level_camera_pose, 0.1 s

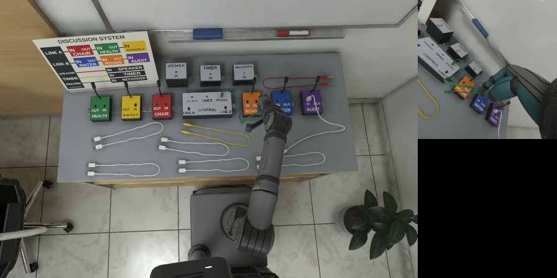R 200 997 340, 4 100 0, -3 0 100, 0, tips 14 35 104, 19 41 105, 5 38 53. Base. Camera 1280, 2 97 23, 100 -2 0
R550749335504600500497500600000t500500500i500500500m500500500 B500500500

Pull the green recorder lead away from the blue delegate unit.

Rt500513495i498488494
